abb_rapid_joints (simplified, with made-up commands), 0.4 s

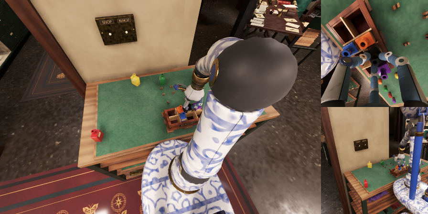R joints 9 3 -16 128 5 50 31, 354 -121 106, 1 5 -100, 52 -86 -4, 23, tips 0 -19 147, 17 10 147, -17 9 146. Torso joints 524. Base. Head -15 55. Camera 10 132 662, 55 -15 -82, -26 -97 0
MoveAbsJ [9.4,2.9,-15.6,128.4,4.8,49.7,30.8], v10, fine, tool0;
g_MoveTo 23.2;
Set_thumb [0.0,-19.4,147.4];
Set_index [17.4,10.3,147.1];
Set_middle [-16.9,9.0,146.4];
Set_torso [524.0];
Set_base [0.0,0.0,0.0];
Set_head [-15.0,55.0];

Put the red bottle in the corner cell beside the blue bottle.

MoveAbsJ [9.3,1.5,-15.6,127.5,4.2,51.8,31.4], v30, fine, tool0;
g_MoveTo 26.6;
Set_thumb [0.0,-21.5,146.7];
Set_index [18.5,10.8,146.4];
Set_middle [-18.1,10.6,146.4];
Set_base [0.0,-0.1,0.0];
